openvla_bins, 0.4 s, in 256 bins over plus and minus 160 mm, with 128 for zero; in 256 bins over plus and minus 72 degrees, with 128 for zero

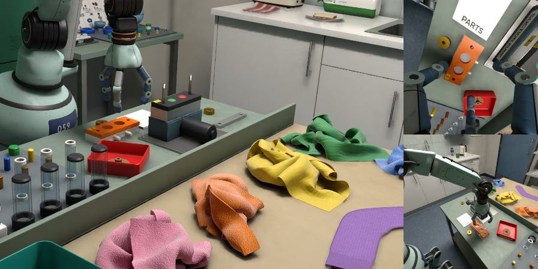R -200 -87 1498, -6 93 36, 81 25 -53, 93, tips 0 -55 147, 47 27 147, -47 27 147. Base. Camera 570, 6 -93 -36

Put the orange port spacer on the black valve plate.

115 157 137 128 128 128 167 128 128 128 128 128 128 128 128 128 128 128 128
